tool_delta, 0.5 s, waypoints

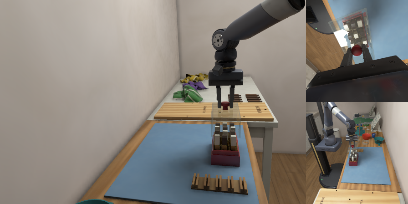R 236 258 807, 0 100 1, -96 0 27, 29. Base. Camera 463, -2 27 96, 100 8 0

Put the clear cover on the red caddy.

R498501543500500500497 B500500500
